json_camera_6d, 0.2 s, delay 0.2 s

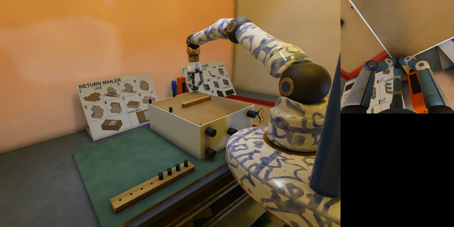R 142 -149 1093, 8 93 36, -90 -8 42, 6, tips 0 -10 145, 9 6 145, -10 6 145. Base. Camera 434, -7 -93 -35
{"arm": {"position": [0.142, -0.149, 1.093], "rotation": [-0.425, 0.356, -0.832, -0.902, -0.085, 0.424], "gripper": 0.006, "thumb": [0.000, -0.010, 0.145], "index": [0.009, 0.006, 0.145], "middle": [-0.010, 0.006, 0.145]}, "base": [0.000, 0.000, 0.000]}

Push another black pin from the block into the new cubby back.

{"arm": {"position": [0.144, -0.129, 1.100], "rotation": [-0.424, 0.355, -0.833, -0.902, -0.083, 0.424], "gripper": 0.022, "thumb": [0.000, 0.013, 0.130], "index": [-0.019, -0.011, 0.120], "middle": [0.017, -0.012, 0.122]}, "base": [0.000, 0.000, 0.000]}
